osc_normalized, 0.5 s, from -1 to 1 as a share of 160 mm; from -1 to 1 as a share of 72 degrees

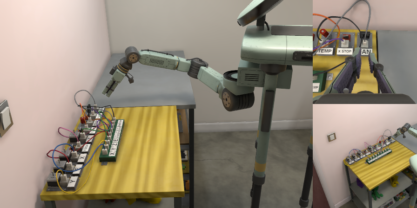R 904 -68 122, 58 16 -80, 30 -95 3, 17. Base. Camera 140 1326 754, 30 -86 -42, -95 -31 -5

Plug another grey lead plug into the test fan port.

[-0.592, -0.238, 0.299, 0.010, 0.251, 0.020, -0.17, 0.000, 0.000, 0.000]
